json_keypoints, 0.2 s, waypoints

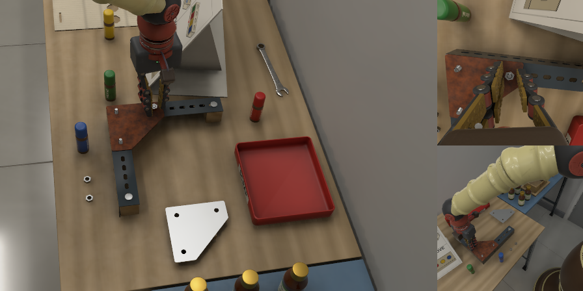R 432 549 69, 0 1 -100, 84 54 1, 20. Camera 634 -288 1079, -4 60 -80, 97 20 11
{"arm": {"points": [432.0, 547.9, 188.7, 415.3, 538.3, 68.6, 448.9, 559.9, 68.8]}}

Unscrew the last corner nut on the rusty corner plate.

{"arm": {"points": [431.3, 548.8, 188.6, 411.9, 547.4, 68.6, 451.6, 552.1, 68.7]}}
